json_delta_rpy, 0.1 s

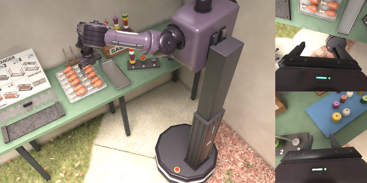R 418 -165 79, 56 -43 -71, -61 -79 -1, 55. L 451 430 293, 0 0 -100, 0 -100 0, 110. Base. Camera -533 803 1245, 54 -37 -76, -63 -77 -7

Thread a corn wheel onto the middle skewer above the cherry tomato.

{"right": {"position": {"x": 9.3, "y": -27.3, "z": -1.7}, "rotation": {"roll": 0.0, "pitch": 0.0, "yaw": -2.0}}}
